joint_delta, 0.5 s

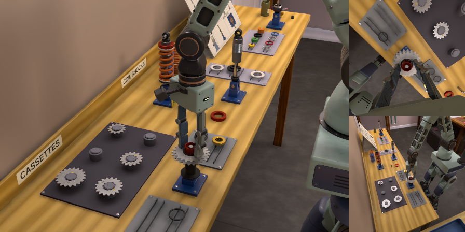R joints -5 26 1 129 -1 25 -57, 396 35 123, 0 0 -100, 90 -45 0, 45. Torso joints 429. Base. Camera 68 949 806, 32 -79 -53, -93 -38 0

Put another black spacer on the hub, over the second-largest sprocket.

R490475496484498541515535 B500500500
